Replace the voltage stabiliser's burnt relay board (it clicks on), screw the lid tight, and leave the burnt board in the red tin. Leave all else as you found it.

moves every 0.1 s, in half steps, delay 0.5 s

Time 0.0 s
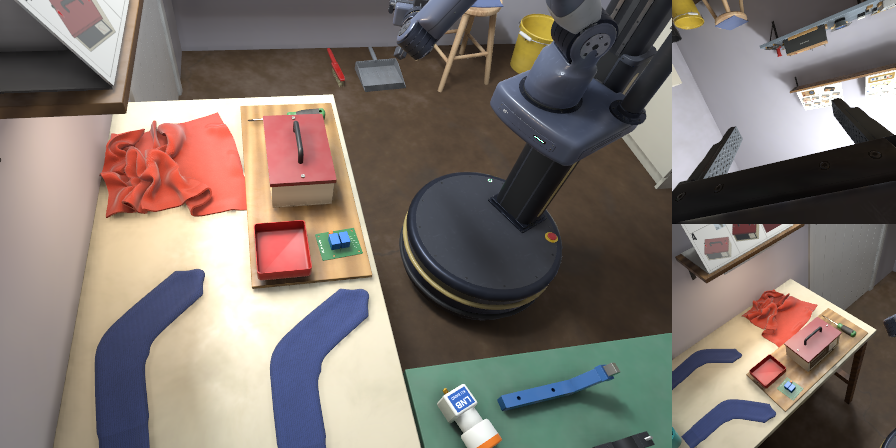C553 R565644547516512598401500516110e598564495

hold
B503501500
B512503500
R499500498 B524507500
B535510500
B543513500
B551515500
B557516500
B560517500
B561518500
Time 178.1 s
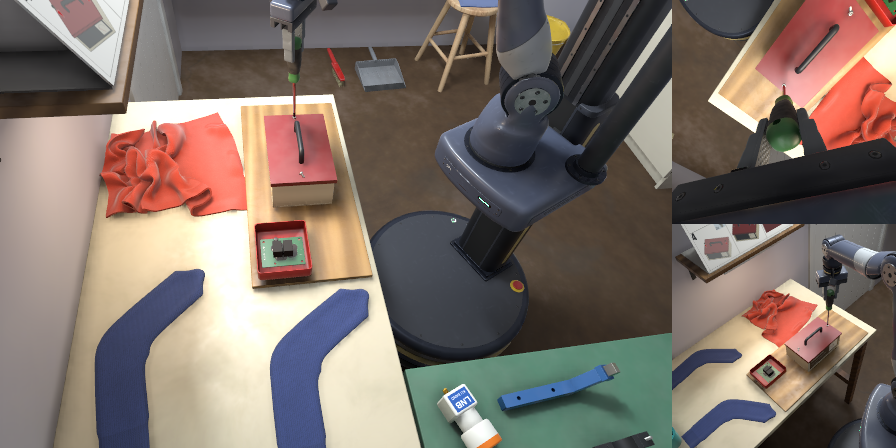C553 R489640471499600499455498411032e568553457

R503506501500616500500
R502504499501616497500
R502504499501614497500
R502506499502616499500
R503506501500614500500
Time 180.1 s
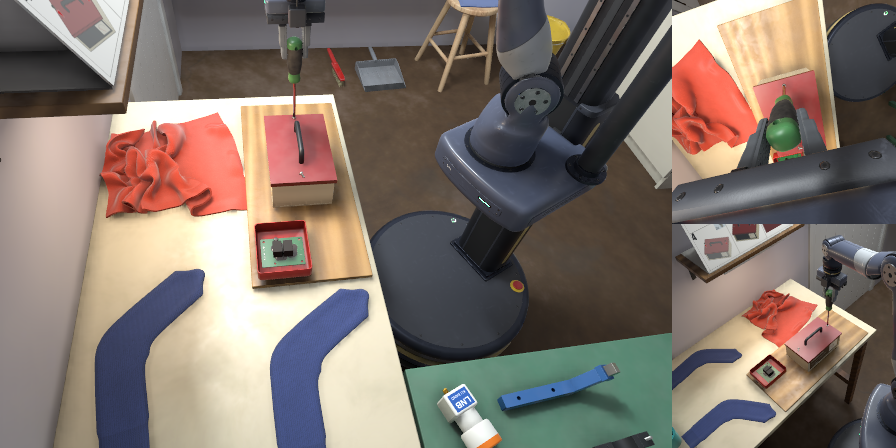C553 R489640471499600499600501498032e568553456

R500498500
R500490500499494498500
R501490502500454500500
R503494501500410500500
R502498499500390500500
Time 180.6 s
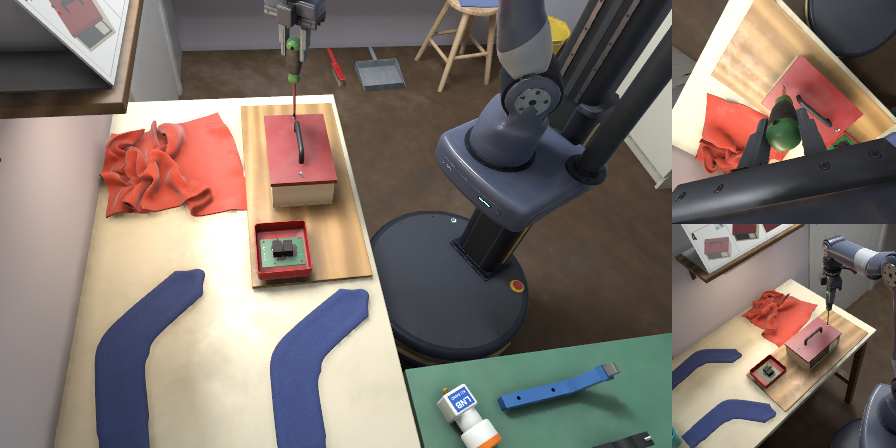C553 R489640471498600499591501459032e568553457

R502498499499386503500
R503498501499388503500
R503498501498388501500
R503500501500388500500
R501500502500386500500
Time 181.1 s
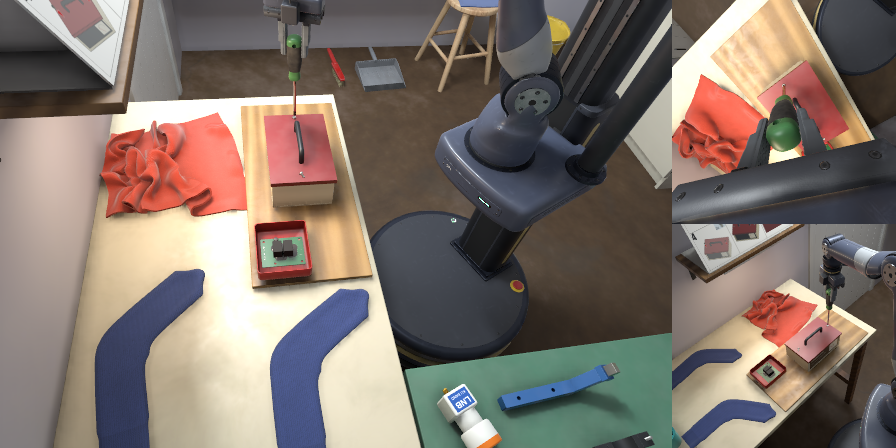C553 R489639471500600499600501503032e568553456

R500498500500386500500
R500498500498388501500
R503500501499388503500
R503500501499386503500
R501498502500386500500
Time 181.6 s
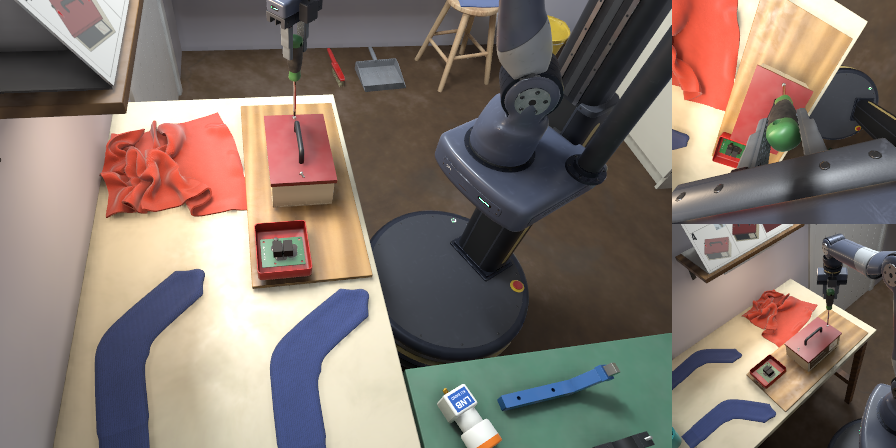C553 R490639471499600499544501590032e569553456

R501498502500386500500
R500498500499388503500
R500498500499388503500
R500500500500386500500
R500500500500388500500
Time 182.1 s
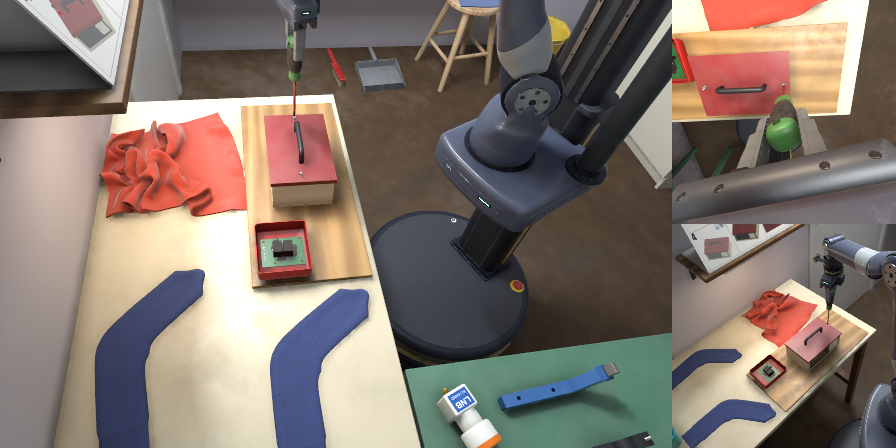C553 R490639471499600499442500581032e569553457

R500500500498386501500
R502500499499386503500
R502500499499386503500
R502502499498396501500
R500506500500434500500
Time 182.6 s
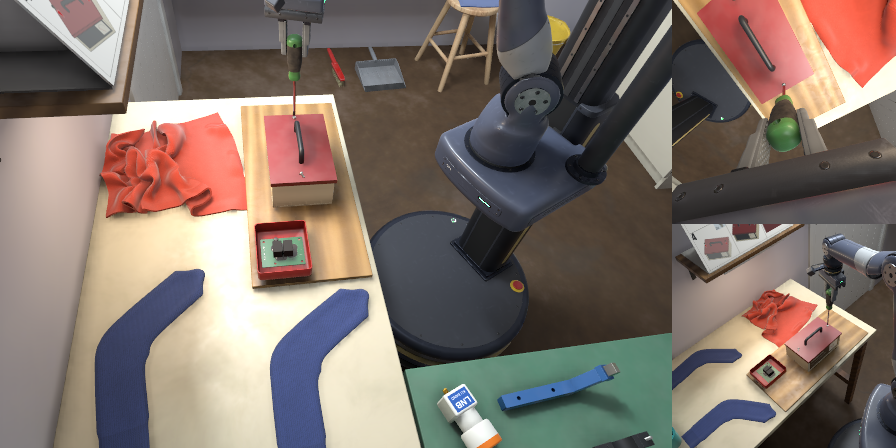C553 R489639471499600499401499488032e568553457

R501506502500486500500
R503504501500544500500
R503504501500590500500
R502504499501610497500
R502504499501614497500
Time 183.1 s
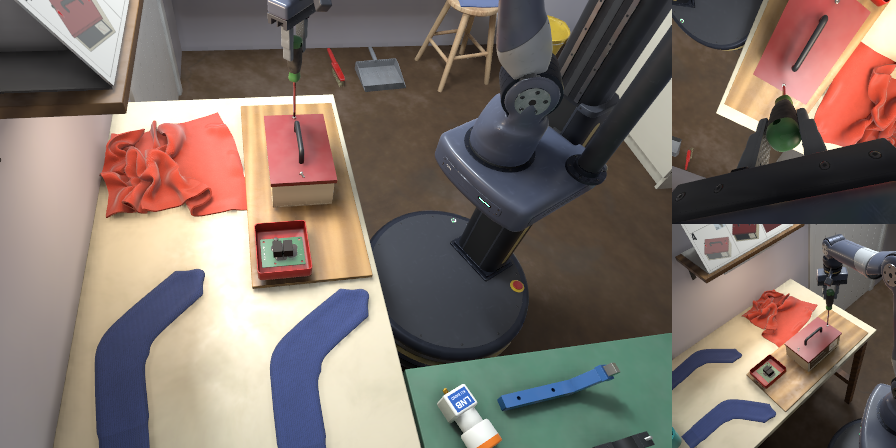C553 R489640471499600499458499409032e568553457

R503504501502616499500
R503504501500614500500
R503504501499614498500
R500504500501616497500
R502504499501616497500
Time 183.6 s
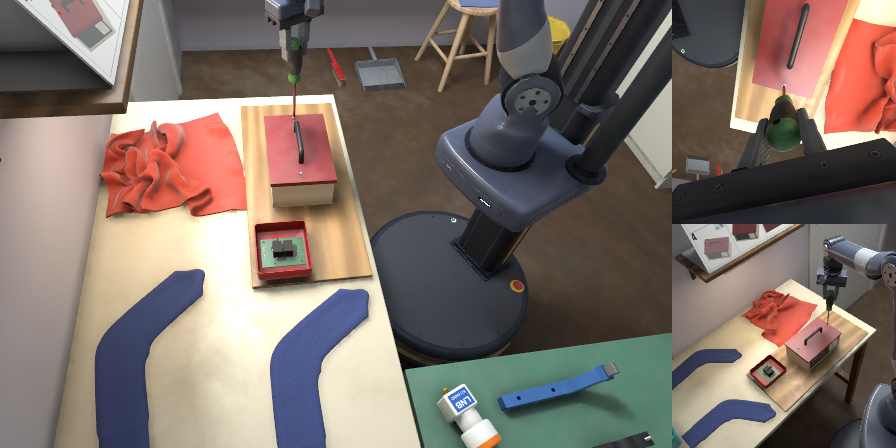C553 R489640471499600499412499452032e568553457

R502504499502616499500
R502504499502616499500
R500504500501614497500
R500504500499614498500
R503504501500614500500
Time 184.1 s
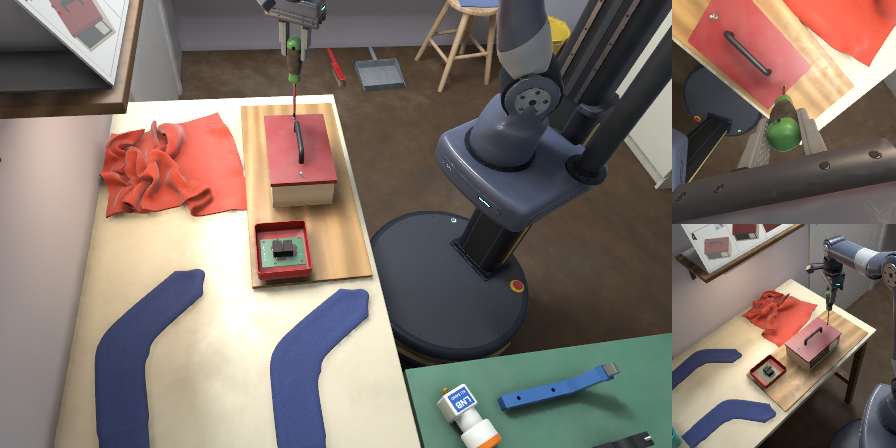C553 R490640471499600499416500554032e568553457

R502504499502614499500
R500504500501616497500
R500504500501616497500
R503504501502614499500
R502504499502616499500
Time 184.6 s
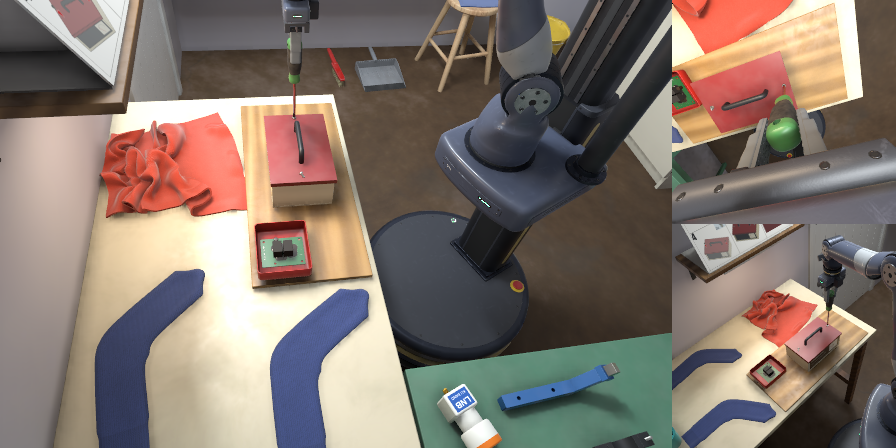C553 R490640471499600499508501600032e568553457

R500504500501616497500
R501504502501616497500
R501504502500608500500
R503504501500568500500
hold
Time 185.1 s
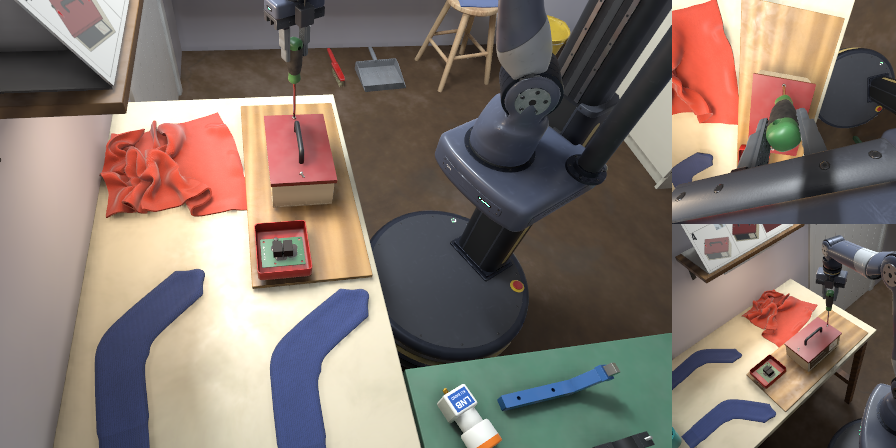C553 R490640470499600499591502540032e568553456

hold
hold
R500496500
R500490500500494500500
R502490499500454500500
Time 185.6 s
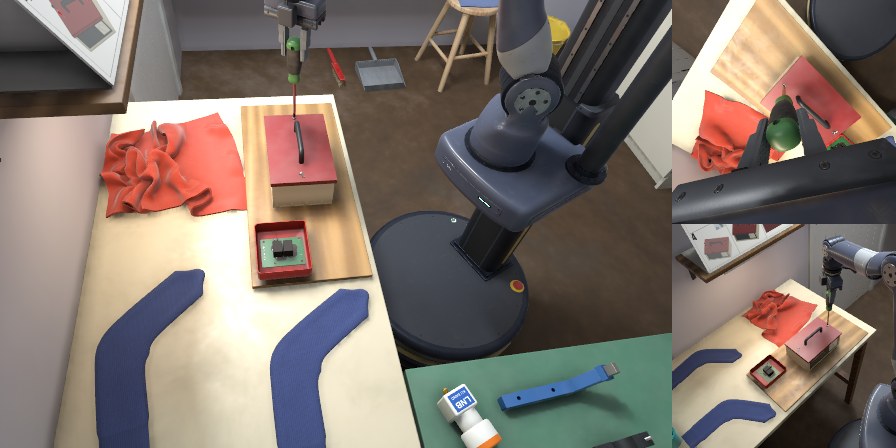C553 R489640471498600499591501459032e568553457

R503494501500410500500
R503498501500390500500
R502500499498388501500
R502500499498386501500
R501498502501386502500
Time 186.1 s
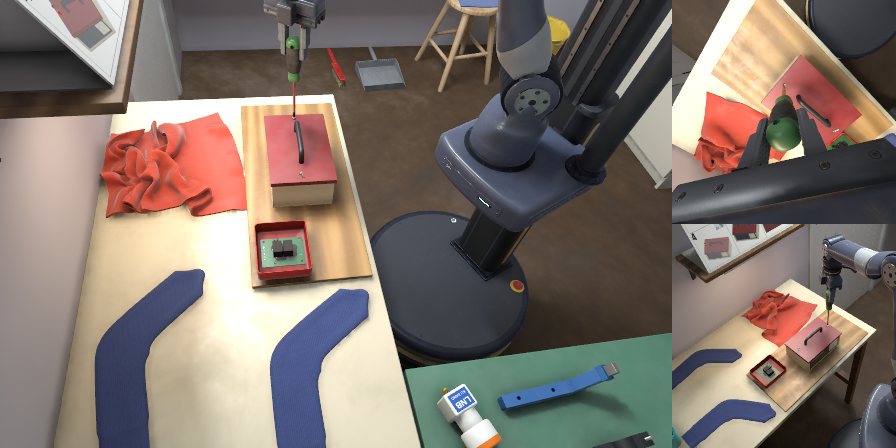C553 R489639471499600499596501473032e569553456

R501498502501388502500
R503498501498386501500
R503500501498388501500
R501500502500388500500
R500498500501386502500
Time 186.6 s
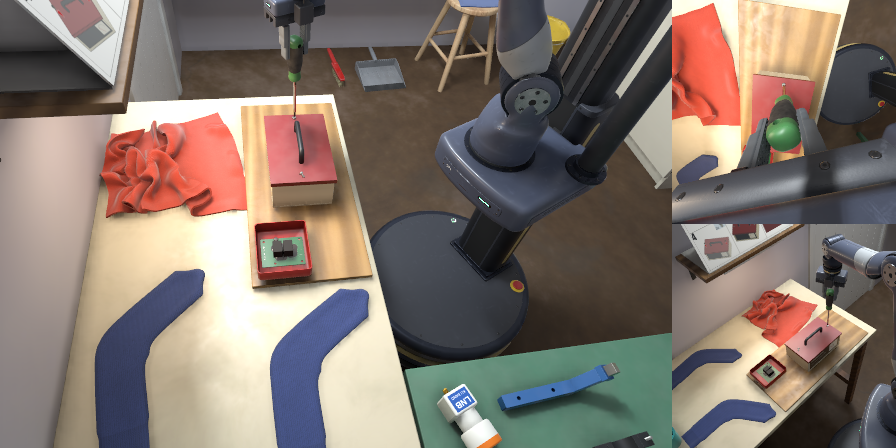C553 R490639471499600499571501570032e569553456

R502498499499386503500
R503498501498388501500
R501498502500386500500
R500500500501386502500
R500500500499386503500
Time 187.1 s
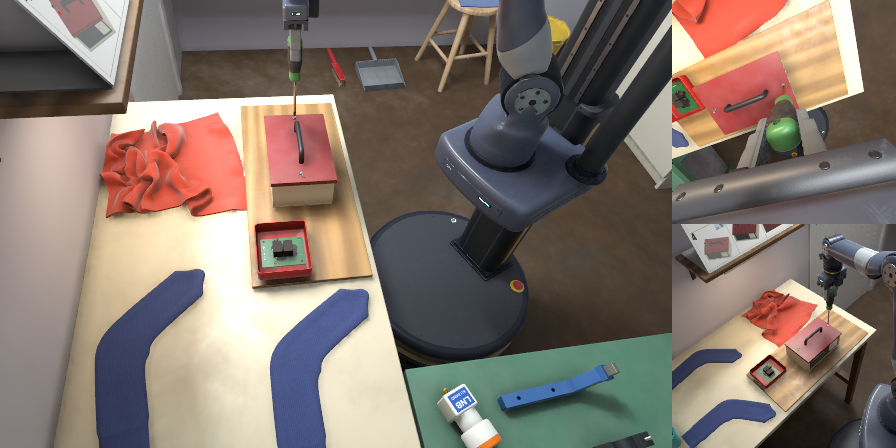C553 R490639471499600499471500596032e569553456

R500498500498386501500
R501498502500388500500
R500500500501388502500
R500500500499386503500
R502500499498386501500
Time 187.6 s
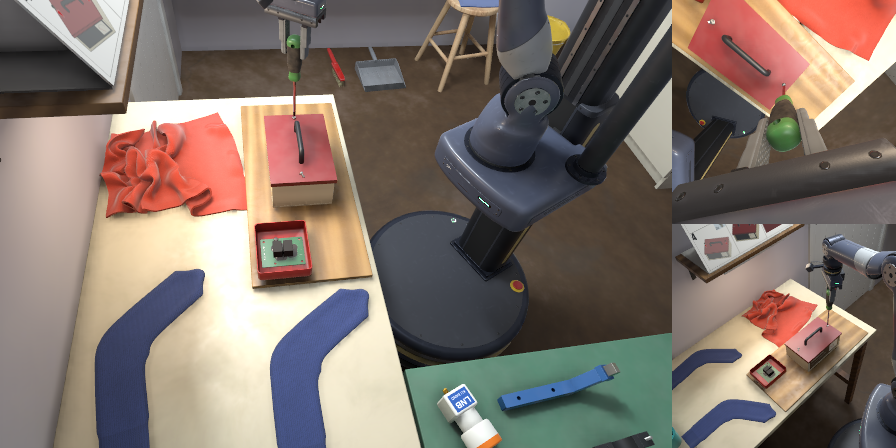C553 R490639471499600499402499519032e569553457

R502502499498396501500
R500502500500434500500
R501500502500476500500
hold
R502498499
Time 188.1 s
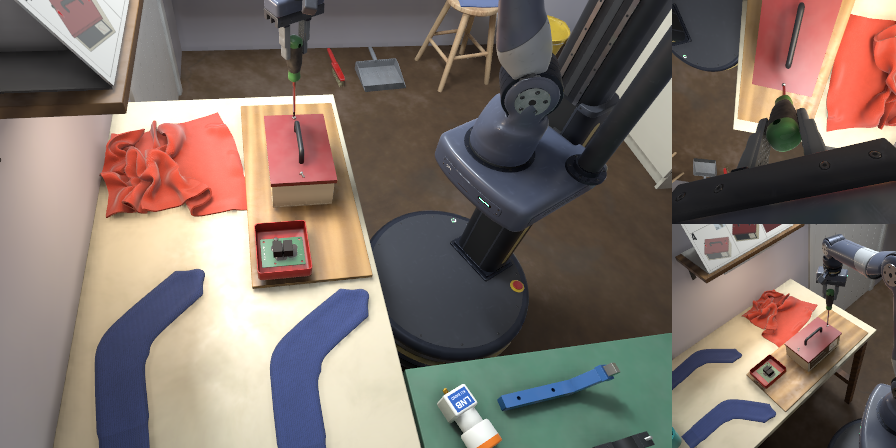C553 R489639471499600499437498423032e568553457

R502498499
hold
R503500501
R500504500
R500506500500524500500
R503506501500568500500
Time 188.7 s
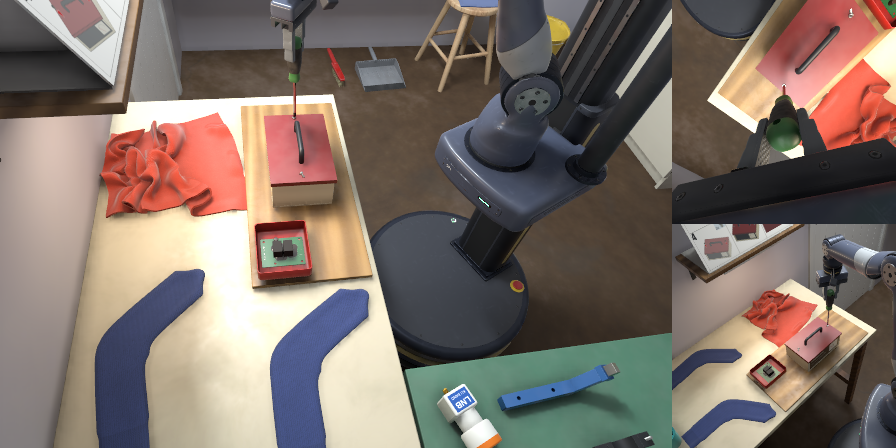C553 R489640471499600499462498408032e568553457

R503506501500598500500
R503506501501608497500
R502506499501610497500
R502506499501610497500
R502506499499608498500
R502506499499610498500
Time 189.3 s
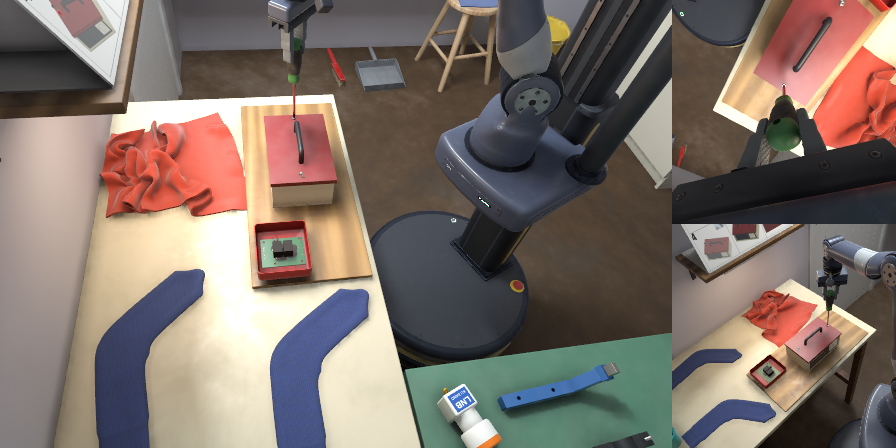C553 R489640471498600499433498425032e568553457

R502506499499610498500
R502506499501610497500
R502506499501610497500
R502506499500610500500
R502506499500610500500
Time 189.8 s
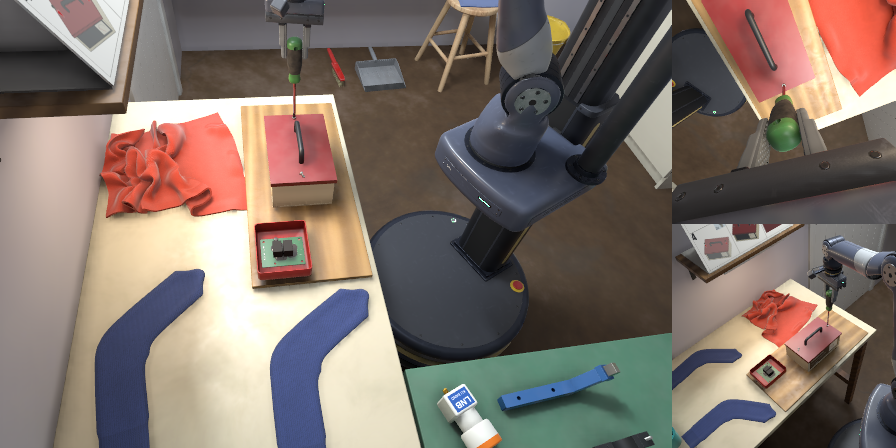C553 R490640471499600499402499519032e568553457

R500506500501608497500
R500506500501608497500
R502506499502610499500
R502506499502610499500
R500506500501608497500
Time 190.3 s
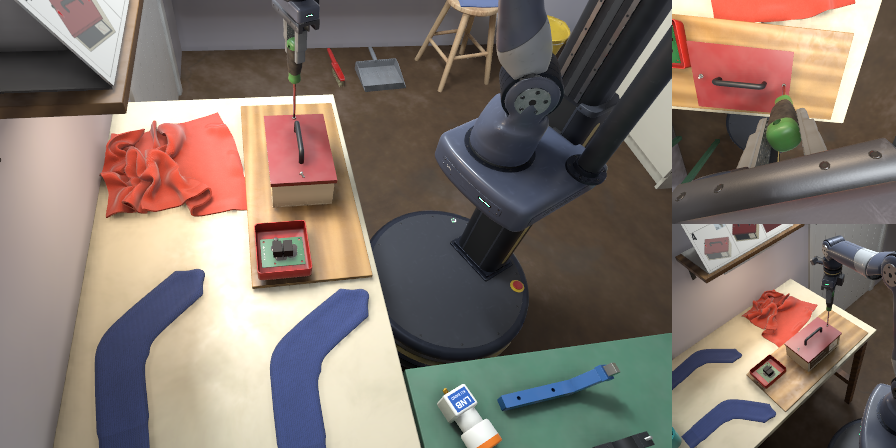C553 R490640471499600499467500594032e568553457

R500506500499610498500
R501506502502608499500
R503506501502610499500
R501506502502610499500
R501506502501610497500
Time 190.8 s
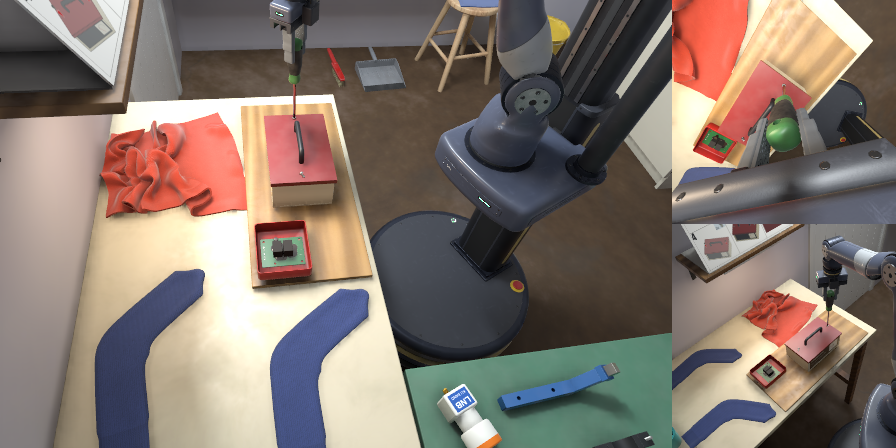C553 R490640470499600499564501577032e568554457

R500506500501610497500
R501506502501610497500
R503506501501610497500
R503506501501610497500
R503506501501610497500
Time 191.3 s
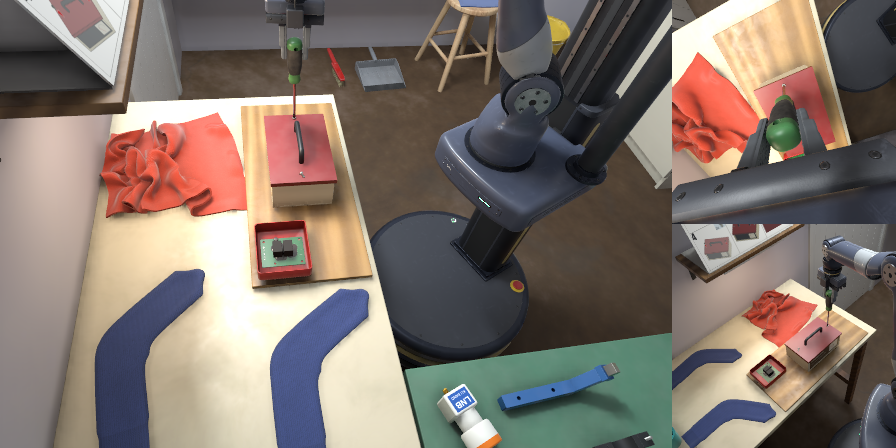C553 R489640471499600499599501485032e568554457

R503506501501584497500
R502506499501540497500
hold
hold
R503506501500502500500
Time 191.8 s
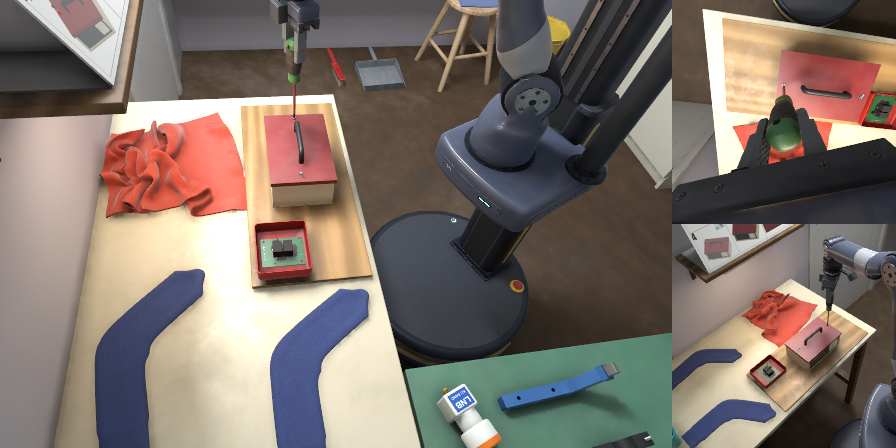C553 R489641471499600499537499407032e568553457

hold
hold
R500498500
R500490500499492498500
R500490500500456500500
